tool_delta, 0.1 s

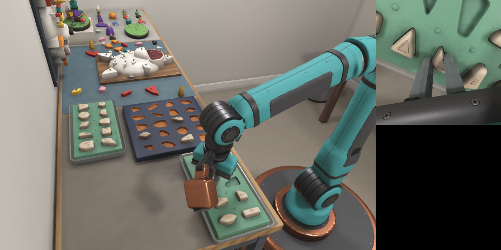R 102 629 504, 0 100 0, 87 0 -49, 17. Base. Camera 673, 4 64 77, 100 -6 0

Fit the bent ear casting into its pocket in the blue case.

R499499480500500500483 B500500500
